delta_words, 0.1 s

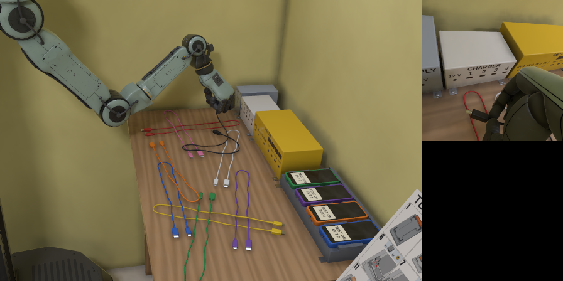R 61 762 1588, -10 95 30, 84 24 -48, 0, tips 22 46 129, 25 64 131, 8 52 86, -13 48 76. Base. Camera 830, 2 49 87, 100 -5 0

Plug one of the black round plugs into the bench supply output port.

R left 4 up 1 away 4 tipaway 1 cw 3t501503498i501496498m500500501r500500500
